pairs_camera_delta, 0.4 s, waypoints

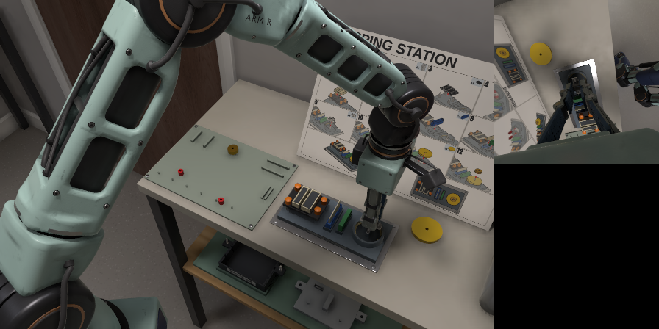R 230 92 836, 7 67 74, -53 66 -54, 16. Base. Camera 775, -6 -67 -74

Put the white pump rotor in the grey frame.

position x=+0 y=+4 z=+5 grip=-7 | base forward=+0 left=+0 turn_left=+0.0
